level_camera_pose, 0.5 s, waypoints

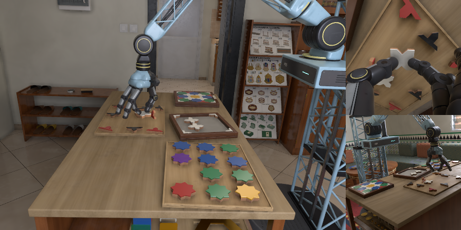R -117 383 1104, -1 100 0, -77 -1 -64, 18, tips 0 -22 175, 30 104 171, 0 19 178, -30 104 172. Base. Camera 466, 1 34 94, 100 -4 0
R471596526499600500423499436018t500500500i500500500m500500500r500500500 B500500500

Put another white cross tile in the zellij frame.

R501595524500600500431500428003t500521491i500496503m500467483r500497501
